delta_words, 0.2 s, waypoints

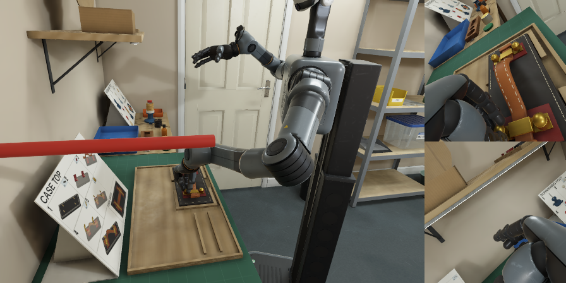R -23 110 1179, -50 40 -77, -82 5 57, 96, tips 17 -13 122, 29 106 123, 6 107 125, -18 107 121. L -73 566 881, 0 100 -1, 52 -1 -86, 9, tips 17 -34 124, 24 -58 125, 6 -59 125, -13 -40 66. Base. Camera 1440, 2 38 92, 100 -5 0

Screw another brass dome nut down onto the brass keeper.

R left 1 tipaway 0 L left 2 down 2 near 3 cw 20 close 9t501492498i500502499m500505499r500500498 B500500500
